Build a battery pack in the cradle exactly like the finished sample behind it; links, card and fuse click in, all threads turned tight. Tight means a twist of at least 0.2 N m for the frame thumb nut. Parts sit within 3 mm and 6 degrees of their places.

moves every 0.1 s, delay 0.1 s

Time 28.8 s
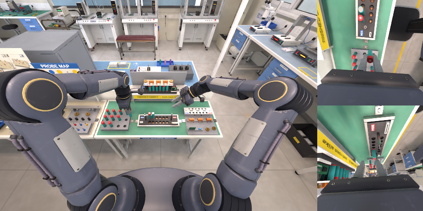C551 R521639368426567500501500400032e583559304 L456638352500600499501499400017e436540287 E500550

R529490504500500520500 L554500514
R516494501500500512500 L554500514
L552500513
L544500511
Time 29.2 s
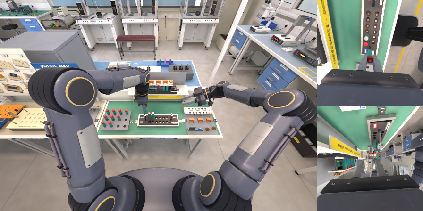C551 R534635370410543500500500400032e595569303 L478638358500600499501499400017e448544295 E500550

L534499508
L519499504
L506499501
hold
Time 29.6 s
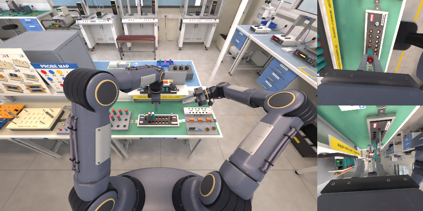C551 R534635370409542500500500400032e595569303 L493638362500600499501499400017e458548300 E500550

hold
hold
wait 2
R498499499 L498499499
L497499499
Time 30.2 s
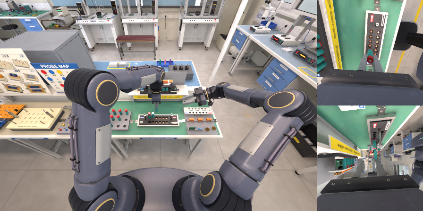C551 R534635370409542500500500400032e595569304 L493638362500600500501500400017e458548300 E500550

R497499499
R498499499
hold
hold
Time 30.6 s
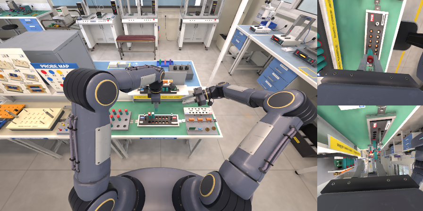C551 R533635370409542500500500400032e595569304 L492638362500600500501500400017e457548300 E500550

L499510499
L499521499
L499532499
L499536499
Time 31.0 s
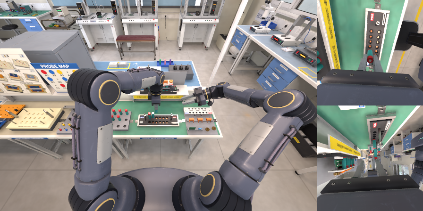C551 R533635370409542500500500400032e595569304 L493646362500600499501499400017e459550302 E500550

L499533499
L499525499
L500516499
L499512499
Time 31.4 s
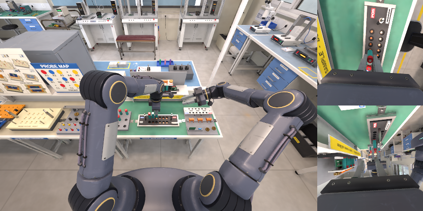C551 R533635370409542500500500400032e595569304 L493657362500600500501500400017e461553306 E500550

L499508499
L499506499
hold
hold
